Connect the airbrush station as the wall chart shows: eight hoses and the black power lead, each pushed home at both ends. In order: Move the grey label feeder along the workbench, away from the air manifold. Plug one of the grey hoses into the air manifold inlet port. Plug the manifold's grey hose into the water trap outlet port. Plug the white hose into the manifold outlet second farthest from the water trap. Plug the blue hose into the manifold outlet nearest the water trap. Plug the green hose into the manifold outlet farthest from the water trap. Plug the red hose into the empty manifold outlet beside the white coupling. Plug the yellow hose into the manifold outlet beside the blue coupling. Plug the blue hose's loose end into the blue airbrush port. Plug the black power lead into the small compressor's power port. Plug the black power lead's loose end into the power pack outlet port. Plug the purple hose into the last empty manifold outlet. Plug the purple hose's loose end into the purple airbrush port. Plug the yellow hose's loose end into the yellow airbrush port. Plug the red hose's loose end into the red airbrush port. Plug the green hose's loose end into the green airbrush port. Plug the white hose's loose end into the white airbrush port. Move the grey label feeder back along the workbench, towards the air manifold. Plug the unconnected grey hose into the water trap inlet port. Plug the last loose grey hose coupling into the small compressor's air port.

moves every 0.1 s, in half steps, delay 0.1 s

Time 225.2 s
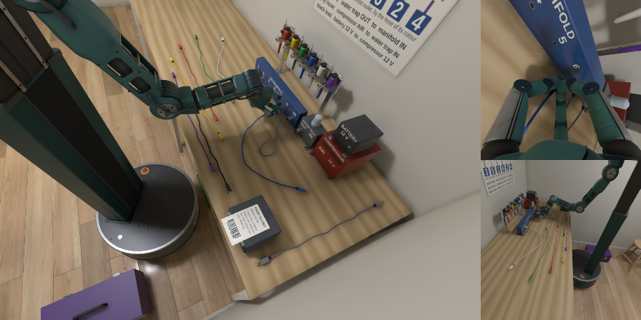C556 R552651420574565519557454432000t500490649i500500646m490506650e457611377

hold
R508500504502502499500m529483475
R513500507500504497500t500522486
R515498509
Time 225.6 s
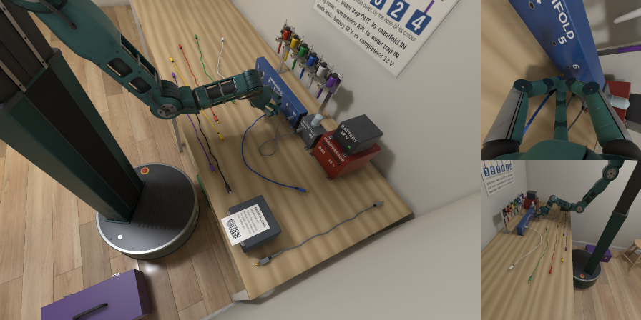C556 R553651420574564519557455431000t500490649i500500646m491505650e457611377

R512498506500502500500
R511500504
R511500504
R511500504
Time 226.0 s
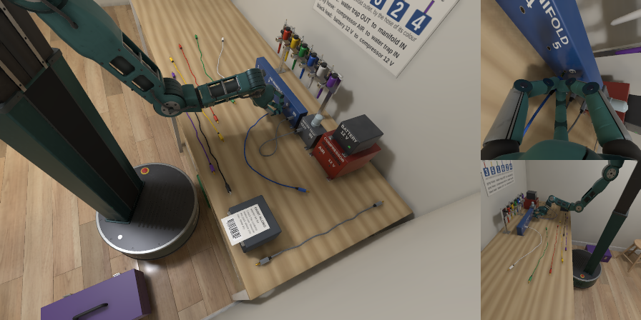C556 R556651421575564517555454430000t500490649i500500646m491505650e460610378

R508500504
R507500505
R508498504t500523485i478487479m531482473
R508498504t500527481i475485474m534480467
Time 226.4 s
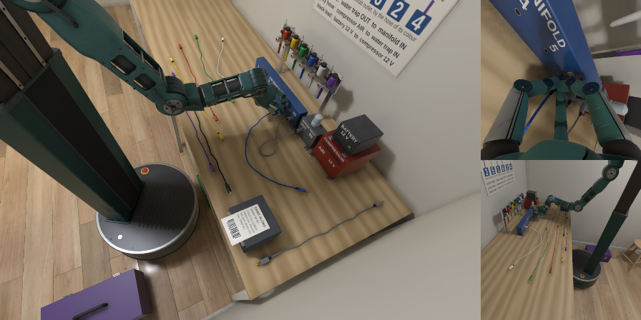C556 R557651422575564517555454430000t500490649i500500646m490506650e462609379

Rt500529478i472484469m537479462
Rt500531477i470483467m538478459
hold
hold
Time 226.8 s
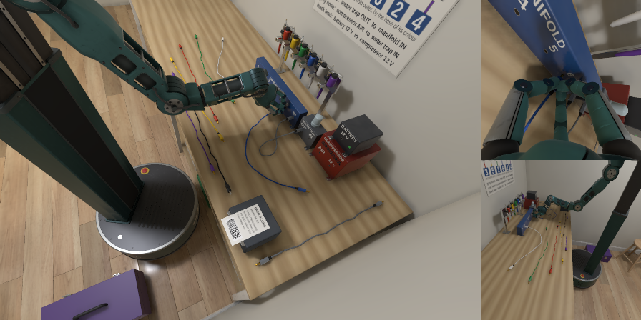C556 R558651422574564517556454430000t500490649i500500646m490505650e462609379

R511496507
R516496507
R520496509
R520496509
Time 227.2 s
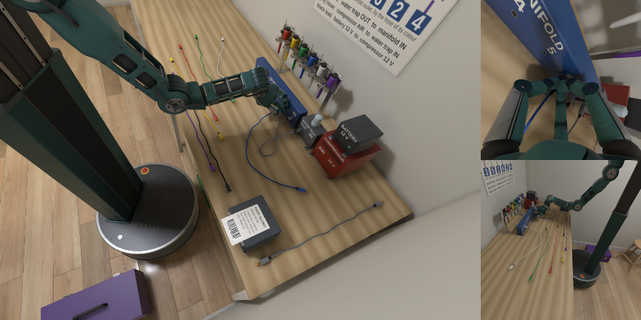C556 R559651422574565517556455430000t500490649i500500645m490506650e463608379

R523494512
R526494513
R526496513
R523496512
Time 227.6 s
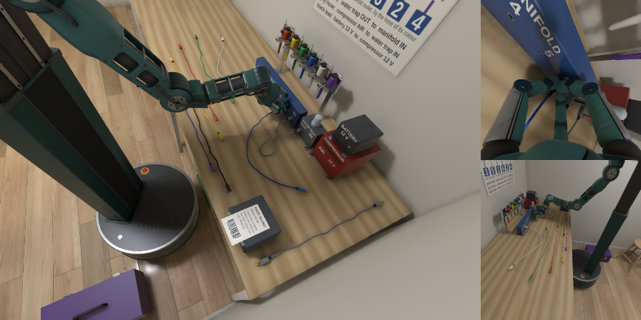C556 R560651423574565517556455431000t500489649i499499645m490506651e465607380

R520496509i472484468
hold
R522496508
hold
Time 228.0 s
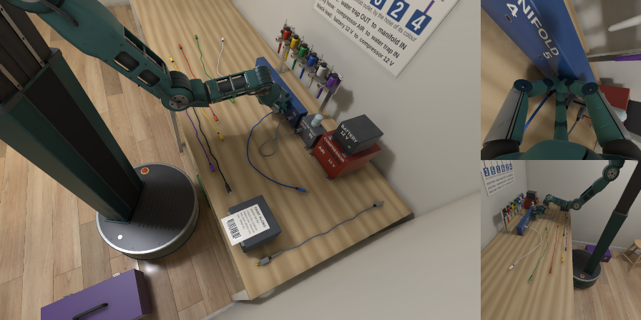C556 R560651424574565517556455431000t500489649i499499645m490506650e466606381

hold
R511498504t500528480i475486474m535480465
R500500500t500513491i491495491m520488483
R496502498502500496500t500495501i513507505m499501499
R493500498t500487503i521512507m490506502
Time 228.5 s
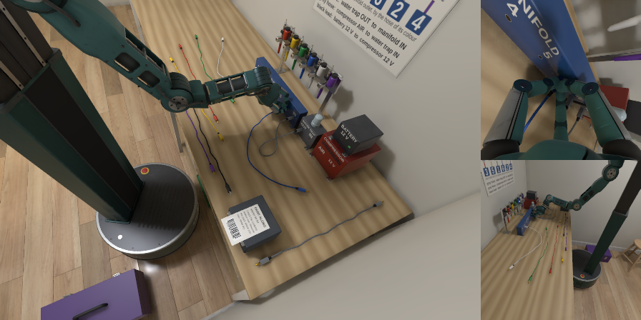C556 R560651423575564517555454430000t500489649i500500645m490506650e465607380

R489498496i523513508m489506503
R487496493i522513507m490506502
R477488488i519511505m496502501
R462480482i514508503
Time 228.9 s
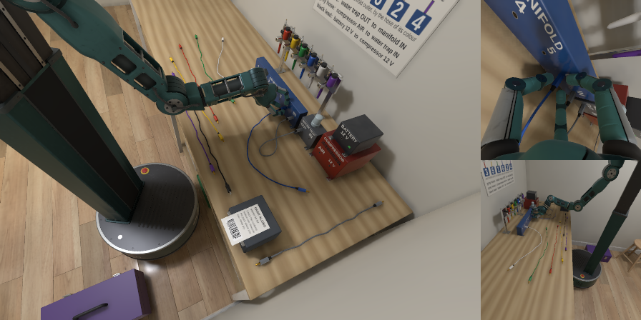C556 R557650422575564518555454430029t500477652i519511652m480512652e462609379

R448460478i506503501
R441444478498502501500i496497499
R433450500490520513500i492495499
R429466527482538522500
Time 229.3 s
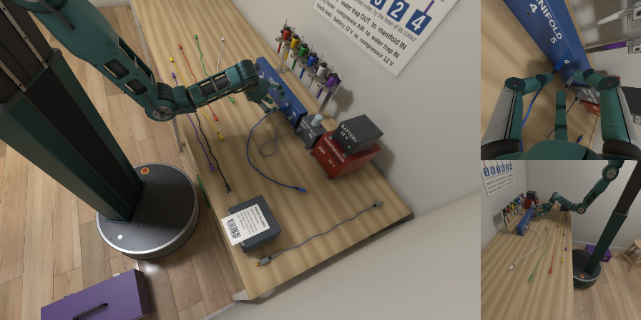C556 R547641418575565516554454430035t500476652i526515653m479512653e454613376

R427486549478554523500
R425500556478562518500
R420508557484568508500
R417508557489568499500
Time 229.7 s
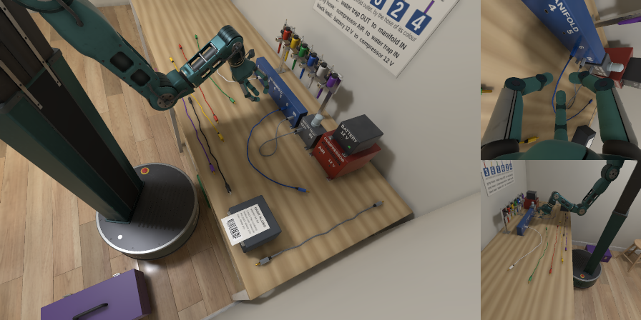C556 R531639426563574478531449420031t500476652i521512653m480512653e451612386

R413508561496566488500
R414508562501564479500
R419512559507558474500
R428516554513548471500
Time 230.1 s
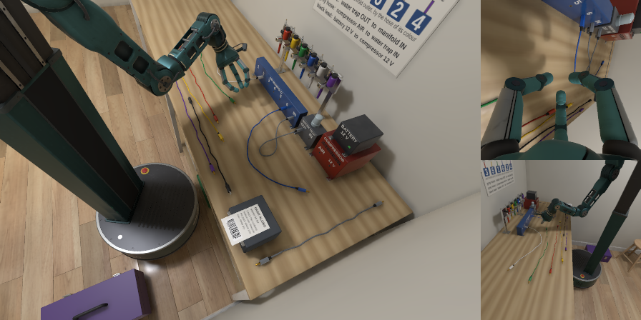C556 R513641438553567448486447417031t500476652i521512653m480512653e445610399

R442528542517534473500
R457540533516524479500
R474544519511514488500
R489538509
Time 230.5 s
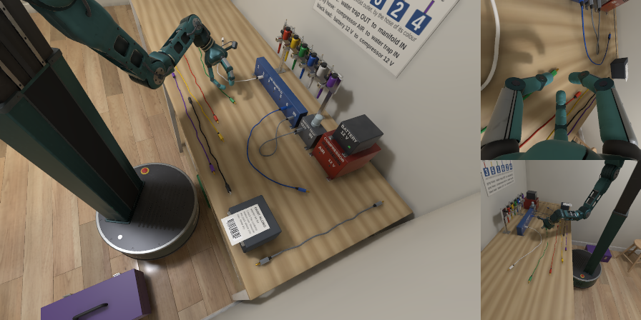C556 R501647446551564443459460418031t500476652i521512653m480512653e439609404

R497524503502500499500
hold
hold
hold
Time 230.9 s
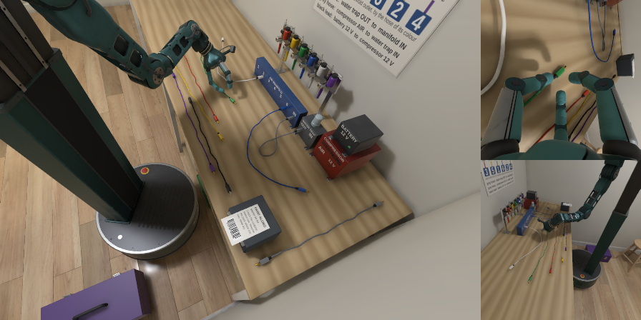C556 R500651447551564443457462418031t500476652i521512653m480512653e438609405

hold
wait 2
R512514483500504500500i498499499m502499499
R522528467500508500500t500508497i489494495m510494495
R525534461t500502500i498499500m502499500
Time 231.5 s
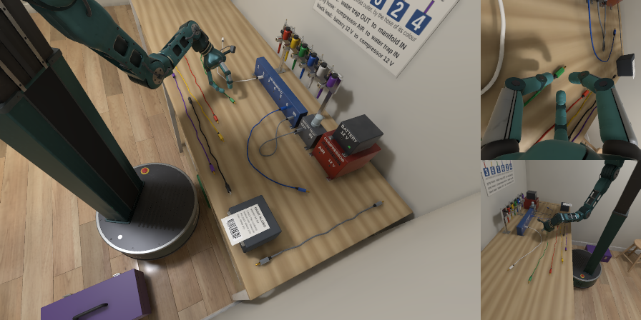C556 R501652446551564443457462418030t500476652i520512653m480512653e438609404

R522528470500504500500t500506498i493496497m507496497
R516520479t500513494i484491491m517490491
R510512490t500501502i501501502m499501502
R505510496t500500501i499499501m501500501
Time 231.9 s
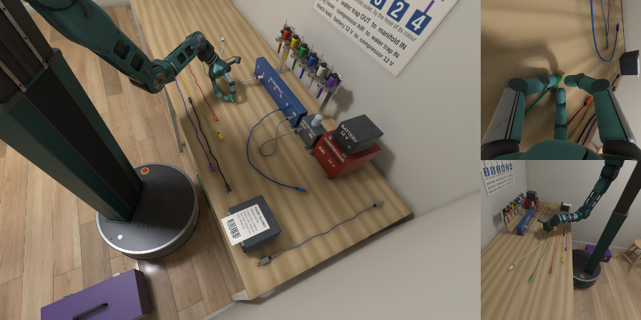C556 R506658439548564441454461420009t500485649i510506648m490506648e439610401

R500510497t500492504i509505505m490506506
R502508499
Rt500496502m493504503
Rt500495503m496502501
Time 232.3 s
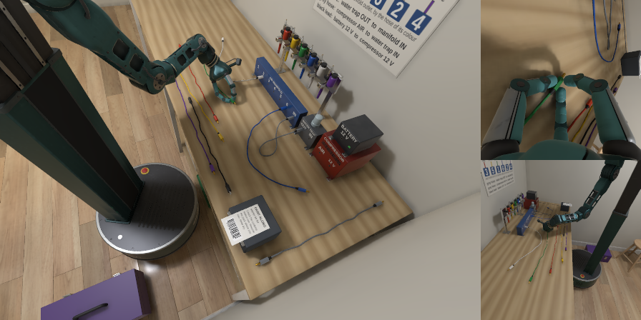C556 R506660439549564441454462420016t500484651i514508651m486508652e440610401

Rt500495502i499499500m500500501
Rt500496502i497498501m503499501
hold
Rt500497501i496498500m504498500
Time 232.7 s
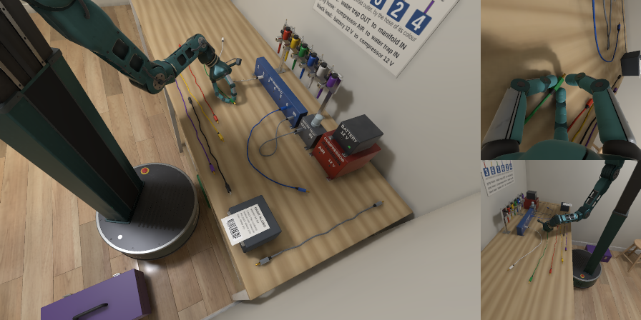C556 R506659439549564441454462420016t500484651i515509652m486508652e440610401

Rt500498501i498499499m501499499
Rt500512494i481489488m518489488
Rt500526484i467481471m533481471
Rt500534475i463478459m540477458
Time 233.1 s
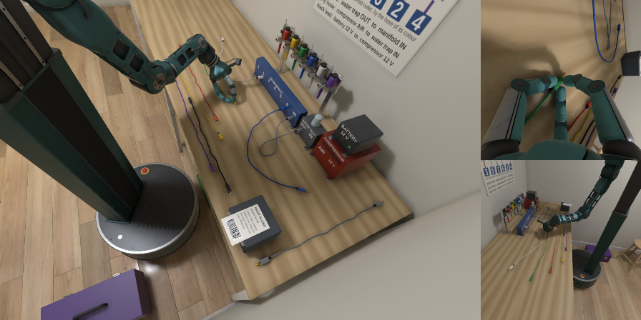C556 R506660439549564441454462420007t500485651i508505650m490506651e440610401

Rt500530477i470483466
Rt500529478i471483468
hold
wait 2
R498486501
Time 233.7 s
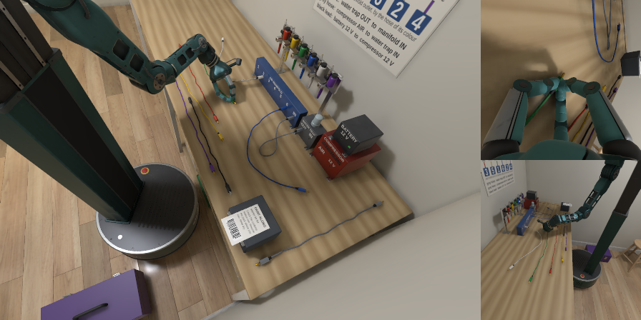C556 R507659439549564441454462420000t500490649i501501645m491505650e440610401

R500466503498496501500
R503446510497488505500t500527480i473484471m538478461
R504442517495480509500t500523485i478487479m533481470
R507452528493470511500t500520488i481489483m530483475
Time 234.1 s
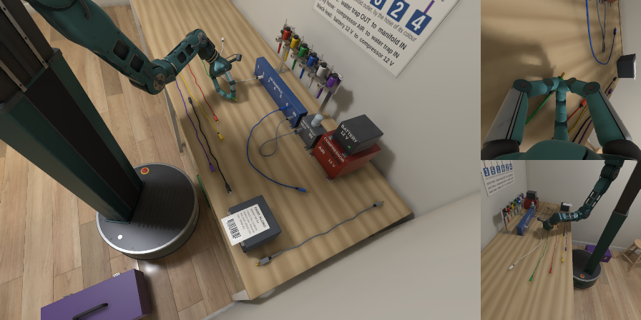C556 R507654440550564442457460419000t500490649i500500645m491505650e440610400

R508468535492464512500
R512480540492460512500m530483474
R512488540493460511500t500524484i477487478m534481469
R512492540494460508500t500527481i474485473m537479464
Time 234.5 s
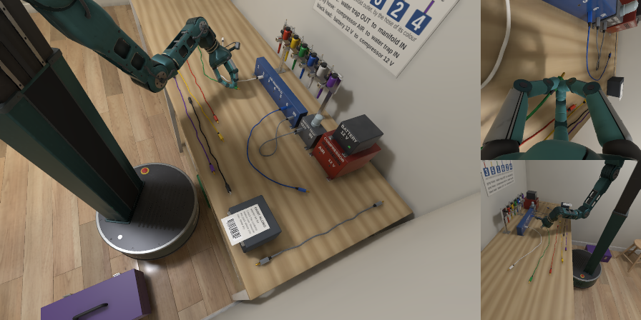C556 R509646447558566452482453414000t500489649i501500646m491505651e441609402

R510494541495458507500t500530478i471483468m539477458
R510496541498458507500
R510500541501458504500t500530477
R511504542503456503500
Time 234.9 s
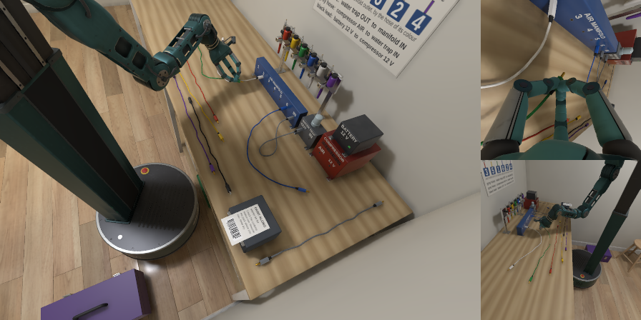C556 R511645456566568468511449415000t500490649i500500645m491505651e442609403

R510508541504456502500t500528480i473484471m538478461
R510510541504458499500t500523484i477487478m533481469
R511514542507458496500t500522486i479488481m532482472
R514516543509460495500t500521487i480489482m531482474
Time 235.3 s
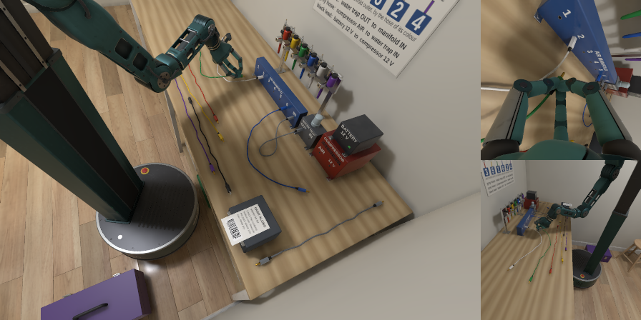C556 R513646466572569492537451421000t500490649i500500646m491505651e444609401

R520518540509464495500t500522486i478487480m532481471
R531516542507470496500t500526482i475486475m536479466
R542512538507478496500t500522485i478487479m532481471
R541506528506488498500t500525482i475486474m536479465
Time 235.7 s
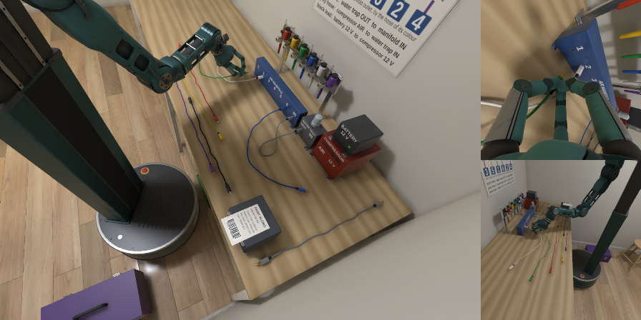C556 R518650475574566514555454430000t500490649i500500646m491505651e447608401

R534504516t500528479i472484470m538478460
R519502508
Rt500523484i477487478m533481469
Rt500521487i480489482m531482474
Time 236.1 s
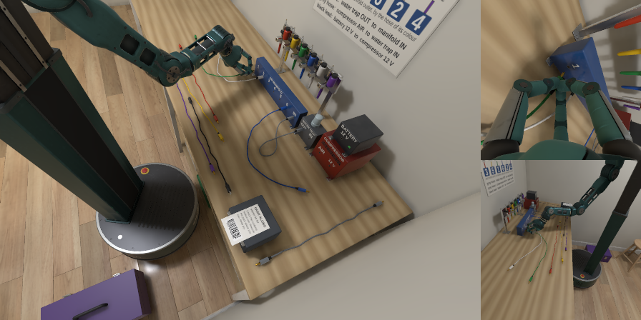C556 R525651480573565520558455432000t500490649i500500646m491505651e452604404

hold
hold
Rm531482473
hold
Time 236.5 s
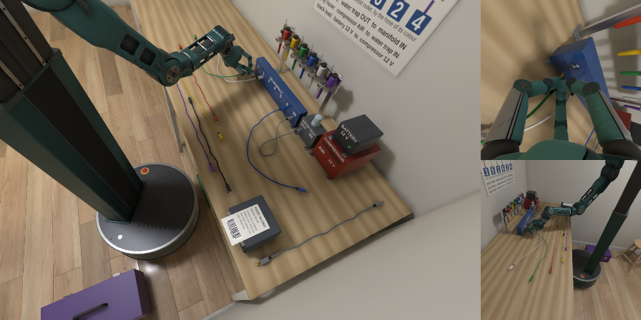C556 R525651480573565520558455432000t500490649i500500646m491505651e452604404

hold
R507500505500504500500
R513498510500508503500
R515498509
R512500506
R511500504
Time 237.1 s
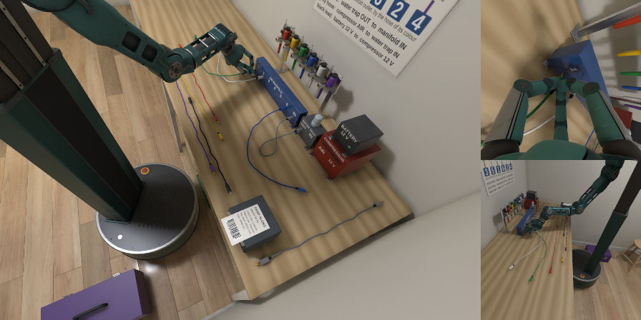C556 R527651481573566517556456430000t500490649i500500646m491505651e454602407

R511498504
R510498502
R508500504
R508500504
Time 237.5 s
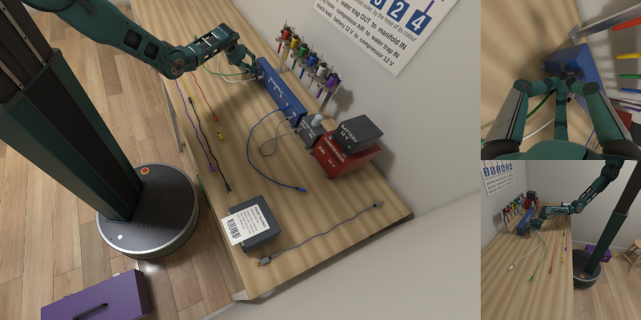C556 R529651482573566517556456430000t500489649i500500646m491505651e456600408

R508498504t500523485i478487479m533481470
Rt500526482i475485474m536479465
Rt500529478i472484469m539478459
Rt500530476i470483466m540477456
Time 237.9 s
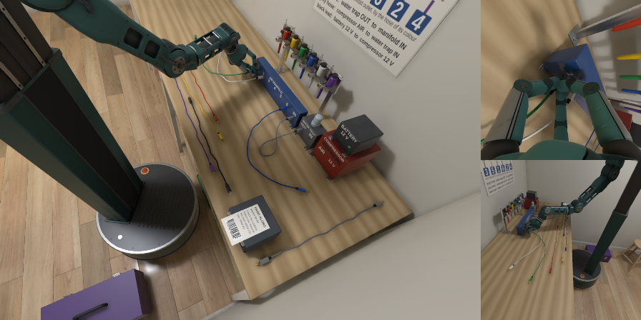C556 R529651482573566517556456430000t500490649i500500646m491505651e456599409

R505498503t500530477
R507498505
R511496507
R515496509
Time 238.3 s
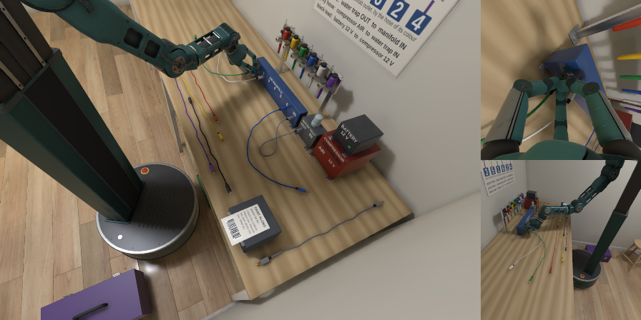C556 R530651482573566517556456430000t500490649i500500646m491505651e456599409

R519496510i471483467
R520496509
R523494509
R524494511
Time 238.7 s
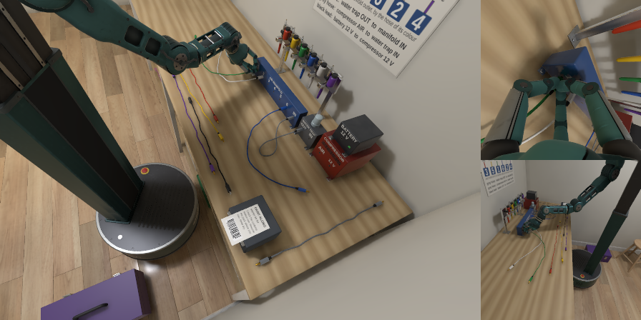C556 R531651483572567517557456431000t500490649i500500645m491505651e458597410

R526496513
R526496513
R524494511502500496500
R523494509
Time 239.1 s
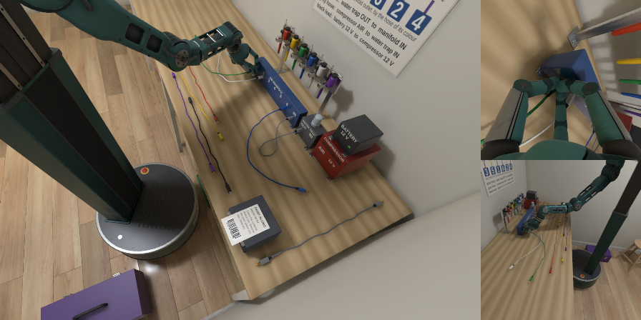C556 R532651484572567516557456431000t500490649i499500645m491505651e460595412

R522494508
hold
hold
R511496504i472484468m540477457
